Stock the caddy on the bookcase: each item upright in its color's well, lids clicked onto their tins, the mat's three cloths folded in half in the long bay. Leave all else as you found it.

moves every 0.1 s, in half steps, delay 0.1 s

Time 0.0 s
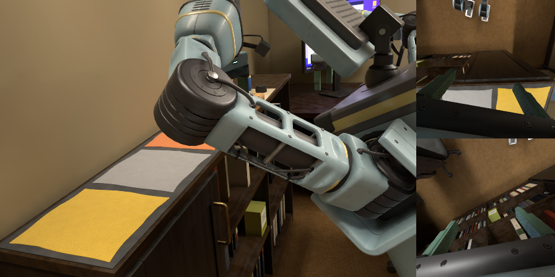C519 R602587613499600500441500419110e663538567 L507562455500600499441500420110e493535384

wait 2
R502500500
R506500501500502500500
R510498501
R512498503500502502500
R514498502500504504500e515500494
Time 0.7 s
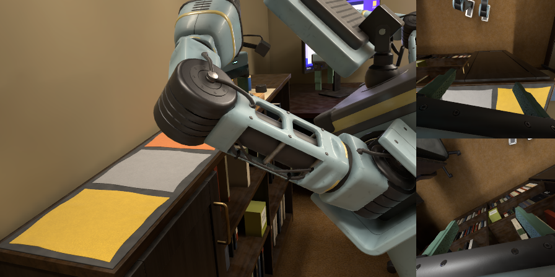C519 R604587614499600500440500420110e665539566 L507562455500600500441500419110e493535384

R518498502500506504500e517498492
R520496500500506502500e519502494
R524500499498506502500e522508495
R526502501498506504500e525508493
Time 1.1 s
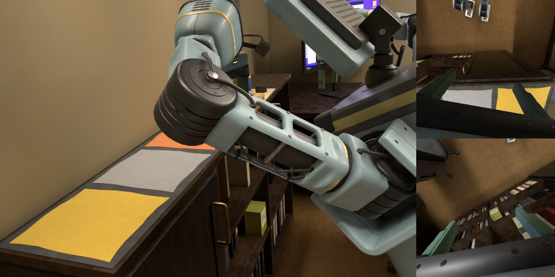C519 R608586614497600501437498422110e669539565 L507562455500600500441500419110e493535384

R528502501499506506500e527510493
R528502499499508506500e529510491
R528504499496508504500e527514493
R528506497497506506500e529518493
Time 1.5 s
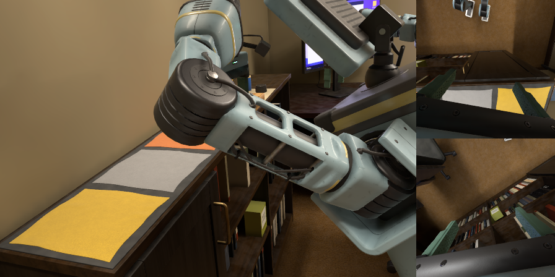C519 R614587614492600500433495426110e676542563 L507562455501600500441500419110e493535384

R526510497497506506500e531518490
R523512493497508506500e531522492
R523514493495506509500e531524492
R519516492495506509500e529528493
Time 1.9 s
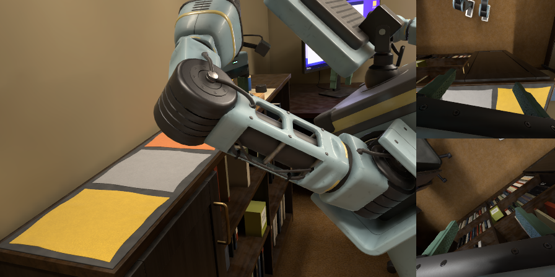C519 R619589613487599498430489430110e682547561 L507562455500600500441500420110e493535384

R515518490495506509500
R511520487493504509500
R506522485493502509500e522534499
R500522486493502509500e518538502
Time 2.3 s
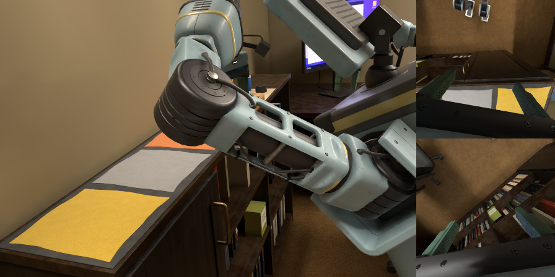C519 R622593610480598494429481433110e688554560 L507562455501600500441500419110e493535384

R494522485493500511500e516540502
R490522483493498511500e512540503
R484520480493498509500e509542505
R479520478493496509500e503538508
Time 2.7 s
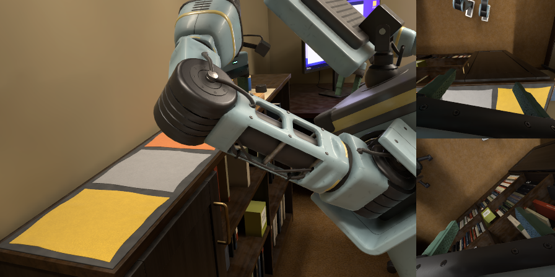C519 R621598607472595489431472433110e691562561 L507562455501600500441500419110e493535384

R473518479495494509500e501536508
R469516477495494509500e495534511
R465514476495492509500e491536513
R463512474495492507500e489534513
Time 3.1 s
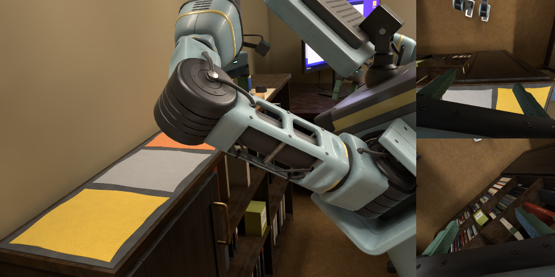C519 R615602602467593484435465432110e690570563 L507562455501600500441500419110e493535384

R461506474497492506500e484526516
R459504475496490504500e480522518
R459500475498488504500e478518519
R459498473500490502500e480514516
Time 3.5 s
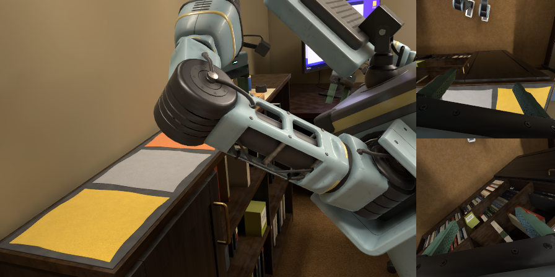C519 R606603596464591479442461429110e686575566 L507562455500600500441500419110e493535384

R461498472500490500500e476512517
R463494474500490500500
R465492476502490498500
R467492478504490496500e470504518
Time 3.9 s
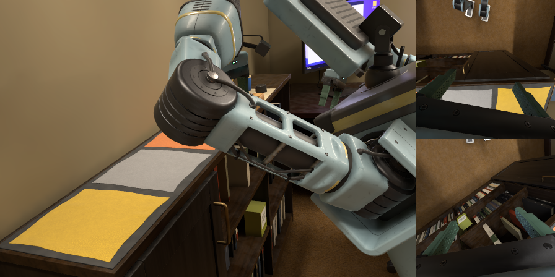C519 R598602591465591477448461424110e680577570 L507562455500600500441500419110e493535384

R471492479505492493500e472492515 Le502496498
R476492481505494491500e471488513
R478488482507494489500e468484516 Le502500500
R480488488509496487500e469482512
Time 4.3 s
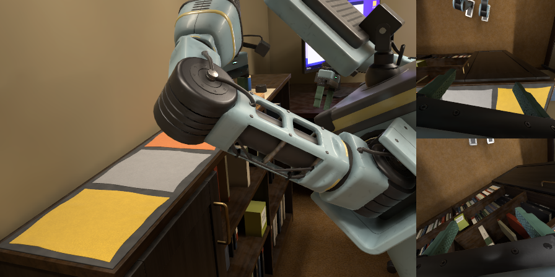C519 R592600587472593478450466420110e674575574 L508562455500600500441500419110e494535384

R487490493509500487500e471482511 Le498506502
R491488495508500485500e473480509
R496488496508500485500e473478507
R496486498511502487500e475478507
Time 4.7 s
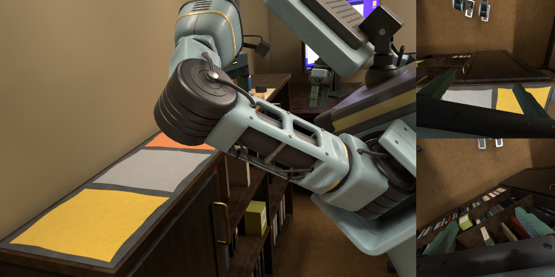C519 R589598585482597484448477418110e668571576 L507562455500600499441500420110e494535384

R498488500511502487500e480480504
R498488500511504487500e482474502
R500488502509504489500e484478502
R502486504509504491500e486484502
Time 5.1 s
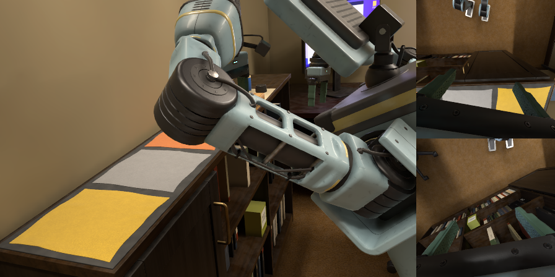C519 R588595585492599492444489418110e664566577 L507563455501600499441500419110e493535384

R502488504509502491500e486484502
R502490502507502491500e492482499
R500490502505502495500
R500492502505502495500
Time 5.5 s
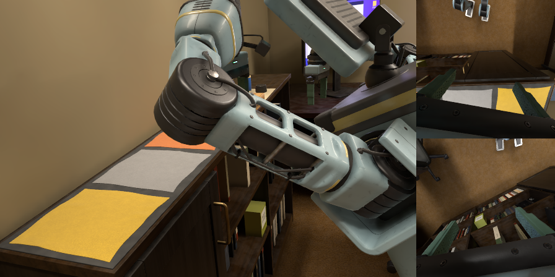C519 R589593586498600498442497419110e662563577 L507563455501600499441500419110e493535384

R502494502
R502498502502502498500
hold
hold
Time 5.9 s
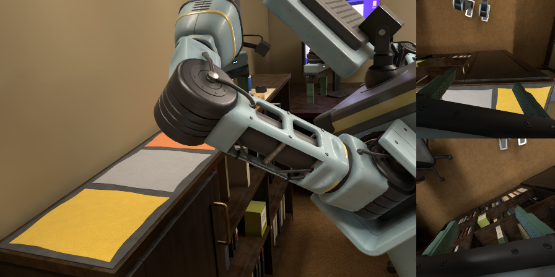C519 R589592586500600500441500419110e661562577 L507562455500600500441500419110e494535384

hold
R500490498e496506504 L502490500e487510510
R500470498500500502500e489508507 L502472498500500502500e475516523
R500454500e487500508 L502456498e477504527
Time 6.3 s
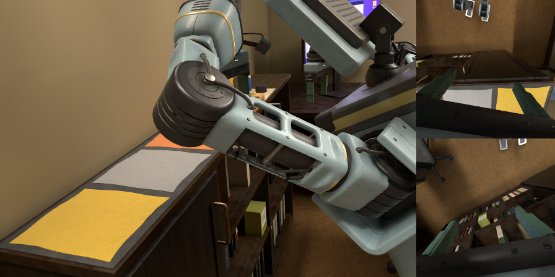C519 R589588586499600500441500419110e660563577 L508559455500600500441500420110e491537387

R500450500e486488504 L500450500e492480515
R502450500502500500500e490474499 L500450500500500500500e504462504
R502460500e498466496 L500462500e508462499
R498478500500500498500e500470496 L498478500e504474498
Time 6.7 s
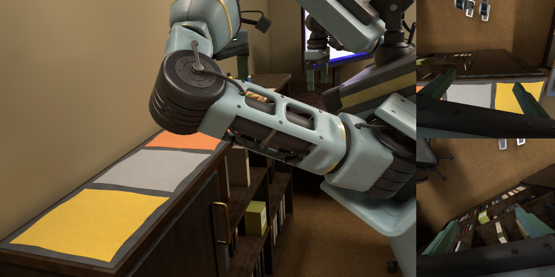C519 R590578586499600501441500419110e658558578 L508549455499600500441500420110e491530389

R496500500498500498500 L496498502498500498500e500490500
Le498502500
L498506502
R502496500
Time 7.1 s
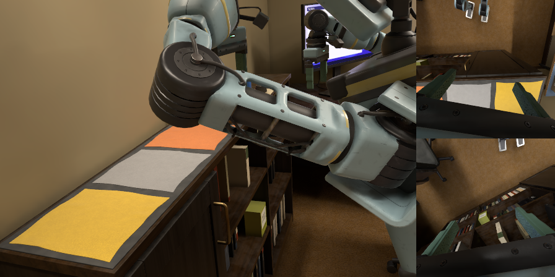C519 R589578586500600500441500419110e658557577 L507549455500600499441499420110e491530389

hold
R500498500
B501498501
B503495502
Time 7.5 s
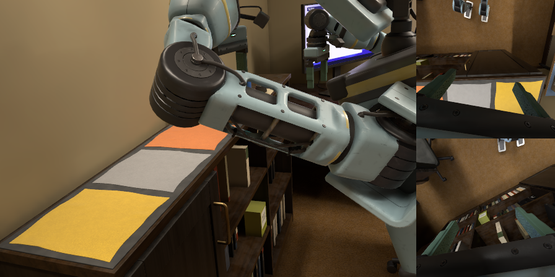C519 R589578586500600500441500419110e658557578 L507549455500600499441500420110e491530389

B506492502
B508489503
B510486505
B512483506
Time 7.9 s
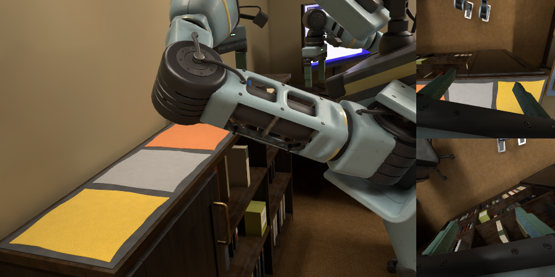C519 R588578591500600500442500419110e657557584 L507549460500600499441500419110e491530393

B513480506
B515478507
B517476508
B519474509
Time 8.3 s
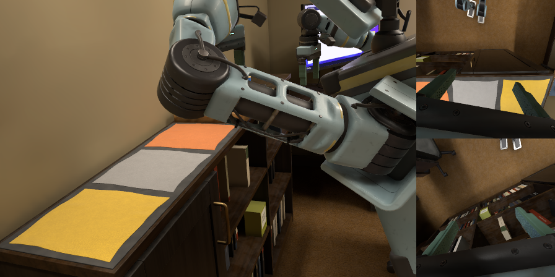C519 R585578602500600500443500418110e654557596 L507549469500600499443500418110e493530402

B520471510
B522469510
B523467511
B524465511
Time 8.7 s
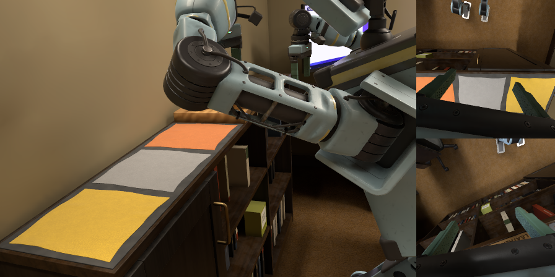C519 R580578617500600500446500416110e649557613 L507549481500600499446500416110e494530415

B525464512
B526464512
B527462513
B527462513
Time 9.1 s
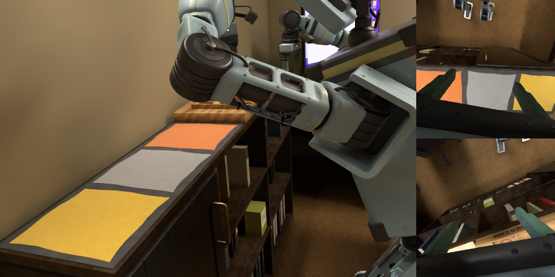C519 R574578635500600500449500414110e643557634 L505549497500600499449500414110e495530430

B528461513
B528461513
B528460513
B528460513
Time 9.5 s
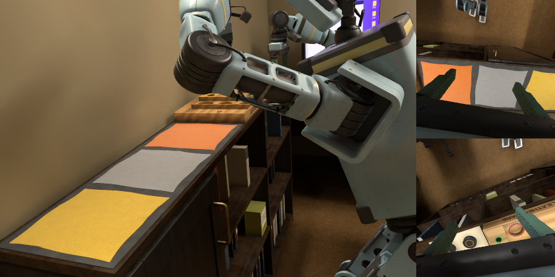C519 R566578654500600500452500412110e635557656 L503549513500600499452500412110e496530446

B527461513
B526462513
B526463513
B526464512
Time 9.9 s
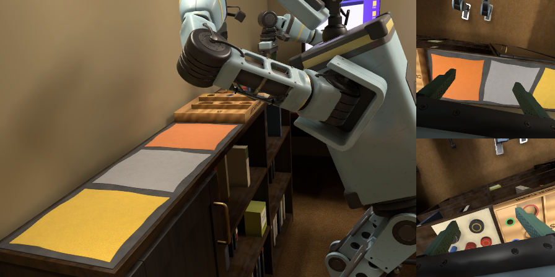C519 R558578673500600500456500410110e627557677 L501549530500600499456499410110e496530461

B525465511
B524466511
B522469511
B521470510
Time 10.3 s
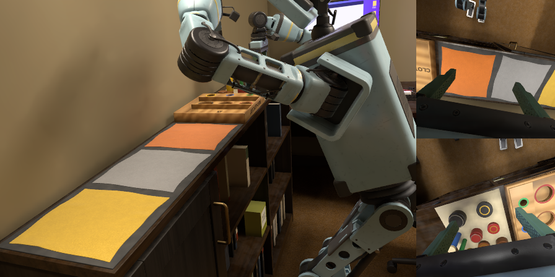C519 R550578689500600500459500409110e619557695 L498549544500600499459499409110e495530475

B520472509
B518474508
B516477508
B514480507
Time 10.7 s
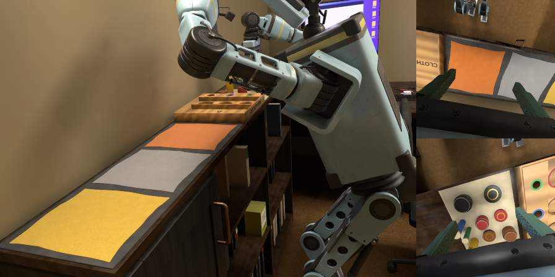C519 R544578701500600500461500408110e613557709 L495549555500600499461499408110e495530486

B512482506
B510485505
B509488504
B507490503
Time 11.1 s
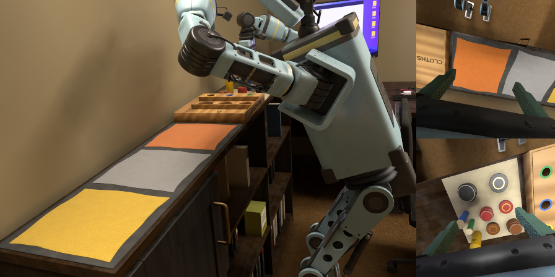C519 R540578708500600500463500407110e609557717 L494549561500600499463499407110e494530492

B505493502
hold
hold
hold
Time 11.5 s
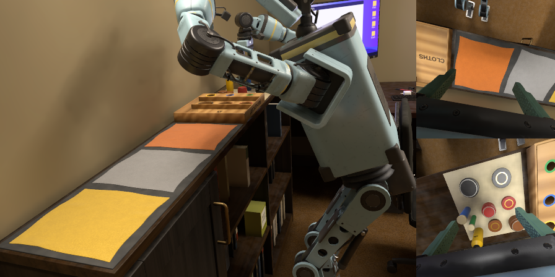C519 R539578710500600500463500407110e608557719 L493549563500600499463499407110e494530494

hold
hold
hold
R501504510500500500492
